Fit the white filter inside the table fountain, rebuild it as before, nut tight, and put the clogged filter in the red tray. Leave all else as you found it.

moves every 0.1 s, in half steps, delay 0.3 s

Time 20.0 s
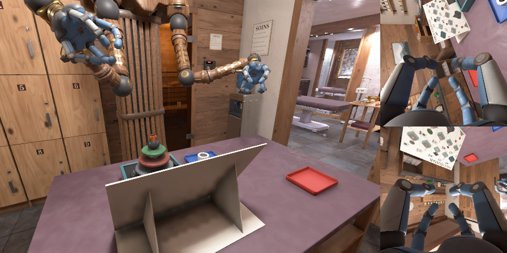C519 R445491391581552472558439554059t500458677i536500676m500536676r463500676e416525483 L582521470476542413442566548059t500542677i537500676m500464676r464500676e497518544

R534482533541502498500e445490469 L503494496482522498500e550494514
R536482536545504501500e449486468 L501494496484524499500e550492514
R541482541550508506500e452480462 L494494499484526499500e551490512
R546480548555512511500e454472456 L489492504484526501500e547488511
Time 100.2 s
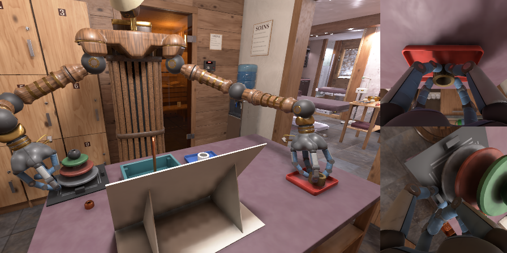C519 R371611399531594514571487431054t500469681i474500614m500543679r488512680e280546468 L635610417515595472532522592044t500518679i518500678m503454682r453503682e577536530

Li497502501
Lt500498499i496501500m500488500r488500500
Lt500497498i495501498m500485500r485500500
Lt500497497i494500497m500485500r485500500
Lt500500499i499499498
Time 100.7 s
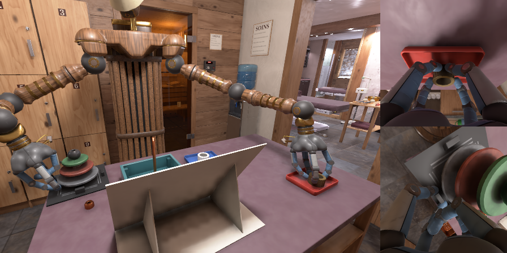C519 R371611399531594514571487431054t500469681i474500614m500543679r488512680e280546468 L635611417515595472532523592045t500518680i519500680m503454682r453503682e576537530

Lt500502501i502499500m499500499r500499499
Li504499501r503499499
Lm498502498r503498498
Lr501498498
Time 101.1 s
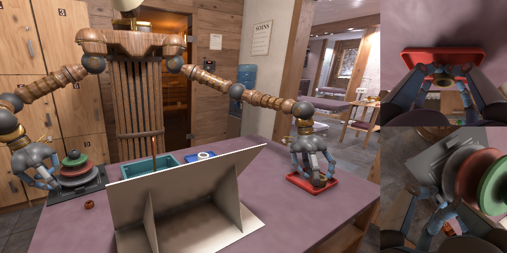C519 R371611399531594514571487431054t500469681i474500614m500543679r488512680e280546468 L635612417515595472532523592057t500515677i513501678m503439682r438503682e576537530

Lm499500498
Lr499499499
hold
Lr500500499
hold
L500496502
L499486504
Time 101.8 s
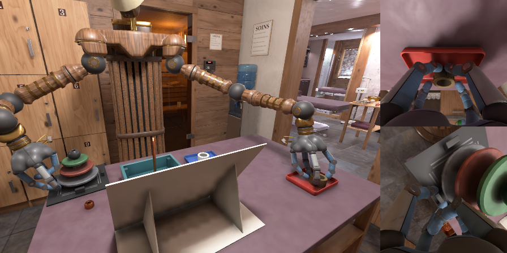C519 R371611399531594514571487431054t500469681i474500614m500543679r488512680e280546468 L635611417515595472532523592057t500517679i517500679m501441679r441500679e576537530

L495470509
L494444513
L487426518500502500500
L456430529502516502500e518480538
L425446540508532501500e518484550
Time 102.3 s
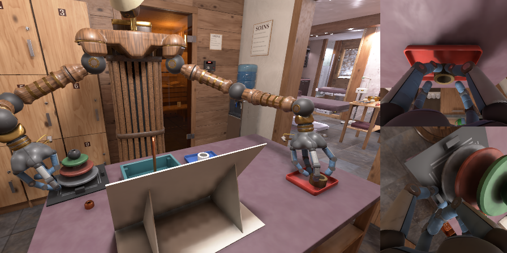C519 R371611399531594514571487431054t500469681i474500614m500543679r488512680e280546468 L635608418515595472532523592057t500517679i517500679m501441679r441500679e577537531

L408464546510542500500
L396480546510548502500
L392488547509552505500
L390488547507552505500e504504540
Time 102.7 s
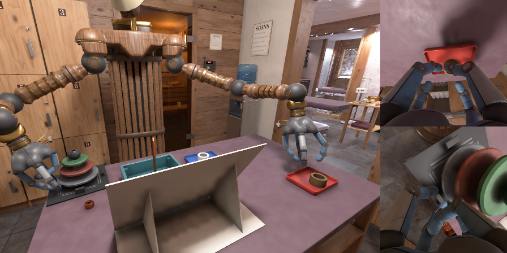C519 R371611399531594514571487431054t500469681i474500614m500543679r488512680e280546468 L623593425512595472547519586057t500517679i517500679m500441679r441500679e581533542

L390488549507552505500
L390488549507552505500
L392488547505552505500
L392488547503552506500e499504522
